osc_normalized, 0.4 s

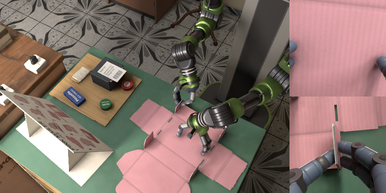R 431 -105 858, 40 -1 -92, 0 -100 1, 0, tips 0 -7 144, 12 8 146, -12 8 146. L 546 31 819, 27 2 -96, 1 -100 -2, 109, tips 0 62 145, 12 -62 147, -12 -66 145. Base. Camera 1061 255 1989, -41 -37 -83, -63 78 -4

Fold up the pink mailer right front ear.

[0.203, 0.002, 0.052, -0.043, 0.108, -0.018, 1.00, 0.000, 0.000, 0.000, 0.000, 0.000, 0.000, 0.000, 0.000, 0.000, -0.002, 0.000, 0.002, 0.000, 0.000, 0.000, -0.70, 0.000, 0.000, 0.000, 0.000, 0.000, 0.000, 0.000, 0.000, 0.000, 0.000, 0.000, 0.000]
